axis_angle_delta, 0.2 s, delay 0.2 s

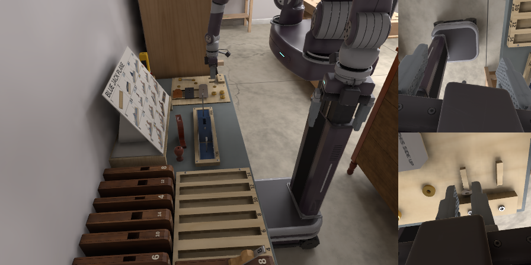R 355 -439 43, 0 1 -100, -1 -100 -1, 20. L 131 442 323, 0 -1 -100, 96 -28 1, 94. Base. Camera 479 946 716, -1 -79 -62, -100 5 -5

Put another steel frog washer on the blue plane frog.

right position: -0.1 -0.3 -0.1; rotation: -1.00 0.00 0.02 0.4
left position: 0.0 0.1 0.0; rotation: -0.99 0.06 -0.16 0.1
base: 0.0 0.0 0.0
